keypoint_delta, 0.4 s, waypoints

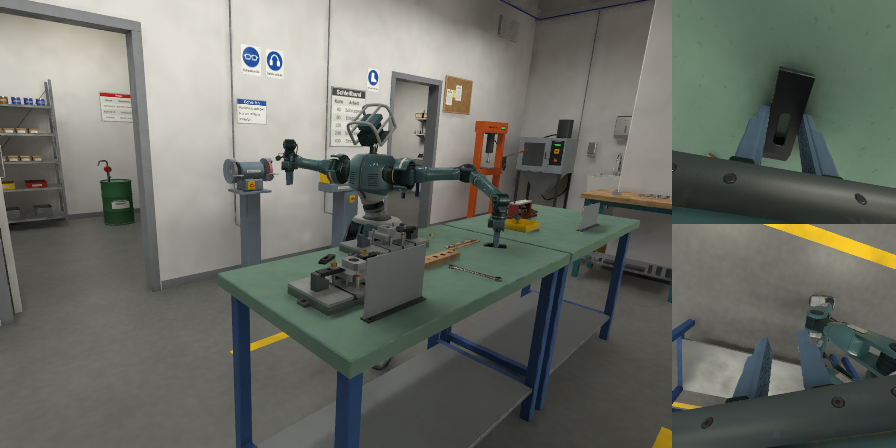R -251 280 2166, 0 100 0, 34 0 94, 26. L 774 486 1768, 1 100 -1, -29 -1 -96, 29. Base. Camera 502, 1 23 97, 100 -3 0

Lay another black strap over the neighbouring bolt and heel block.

R499500499501500502501499502 L501447500505500530489500473 B500500500
